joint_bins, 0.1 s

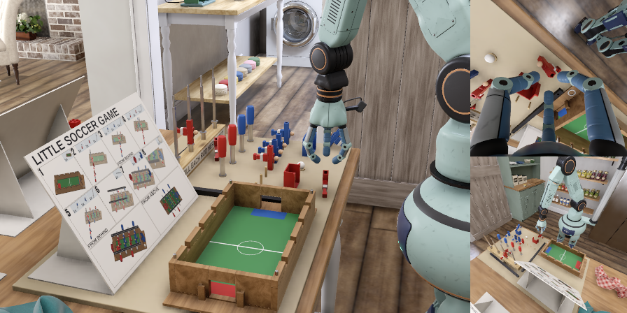R joints 39 28 130 2 17 -138, 282 -250 117, 0 -5 -100, -12 99 -5, 34, tips 0 -25 147, 22 12 146, -22 13 146. Torso joints 315. Base. Camera 146 1052 661, 25 -89 -39, -96 -27 -2

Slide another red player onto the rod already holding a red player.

128 131 128 128 125 128 61 128 128 128 128 128 128 128 128 128 128 128 128 128
